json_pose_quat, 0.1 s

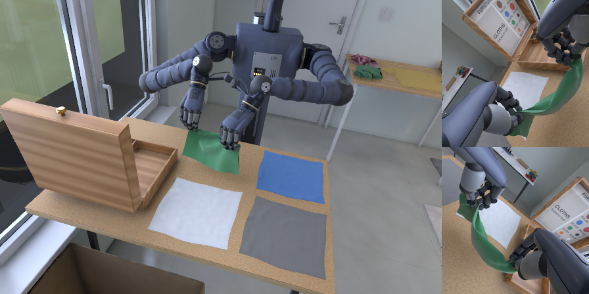R 467 -268 988, 1 0 -100, 98 -19 1, 0, tips 14 50 120, 19 56 126, 3 57 125, -13 50 122, -28 52 109. L 560 -143 987, 3 2 -100, -67 74 0, 0, tips 16 -41 123, 22 -57 125, 4 -56 125, -13 -51 122, -27 -54 110. Base. Camera 1401 -193 1569, -81 2 -58, -4 99 9
{"right": {"position": [0.467, -0.268, 0.988], "rotation": [0.001, 0.771, 0.637, 0.003], "gripper": 0.000, "thumb": [0.014, 0.050, 0.120], "index": [0.019, 0.056, 0.126], "middle": [0.003, 0.057, 0.125], "ring": [-0.013, 0.050, 0.122], "little": [-0.028, 0.052, 0.109]}, "left": {"position": [0.560, -0.143, 0.987], "rotation": [0.016, -0.362, 0.932, 0.004], "gripper": 0.000, "thumb": [0.016, -0.041, 0.123], "index": [0.022, -0.057, 0.125], "middle": [0.004, -0.056, 0.125], "ring": [-0.013, -0.051, 0.122], "little": [-0.027, -0.054, 0.110]}, "base": [0.000, 0.000, 0.000]}

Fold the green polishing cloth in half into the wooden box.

{"right": {"position": [0.468, -0.268, 0.990], "rotation": [0.001, 0.796, 0.606, 0.003], "thumb": [0.018, 0.067, 0.111], "index": [0.019, 0.039, 0.119], "middle": [0.004, 0.049, 0.122], "little": [-0.028, 0.053, 0.109]}, "left": {"position": [0.572, -0.151, 0.989], "rotation": [0.016, -0.325, 0.946, 0.003], "thumb": [0.016, -0.050, 0.120], "index": [0.021, -0.049, 0.122], "middle": [0.004, -0.054, 0.123]}}
